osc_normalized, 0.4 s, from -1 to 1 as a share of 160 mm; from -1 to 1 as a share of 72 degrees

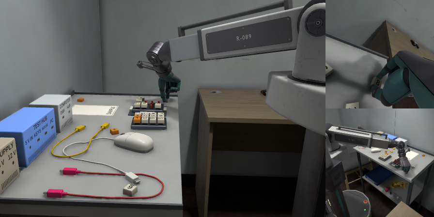R 246 -612 16, 1 0 -100, -69 -72 0, 2, tips 15 32 121, 16 63 122, 6 34 82, -8 30 75, -17 31 66. Base. Camera 622 562 350, -28 -91 -29, -96 29 2

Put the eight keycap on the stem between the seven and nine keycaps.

[0.057, 0.035, 0.160, -0.003, 0.000, 0.101, 1.00, 0.005, 0.010, -0.001, 0.000, 0.000, 0.000, 0.000, -0.008, -0.031, 0.002, -0.007, -0.027, 0.002, -0.006, -0.026, 0.000, 0.000, 0.000]
